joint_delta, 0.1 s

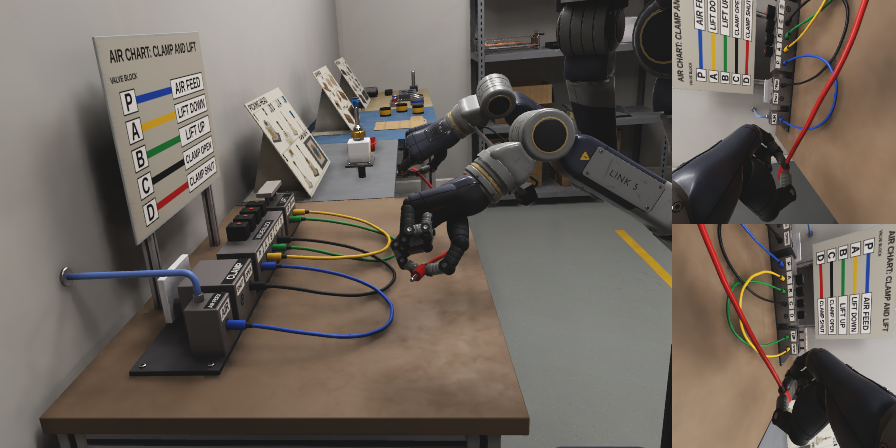R joints -58 -6 40 130 -25 -78 -25, 425 -220 970, 31 -59 -75, 90 43 3, 3, tips 18 34 107, 19 58 108, 6 45 63, -10 43 56, -22 42 51. L joints -53 -11 60 130 -1 -71 -41, 427 308 970, 31 58 -75, -90 44 -4, 3, tips 18 -33 107, 18 -57 109, 7 -45 62, -10 -44 56, -22 -42 51. Torso joints 619. Base. Camera 426 1006 1282, 14 -94 -32, -99 -11 -9

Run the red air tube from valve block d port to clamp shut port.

R531557547464613543345498t503518489i504482487m500500500r500500500l501499501 L498628600452596480269497t501481488i504519486m500500501r500500500l501500500
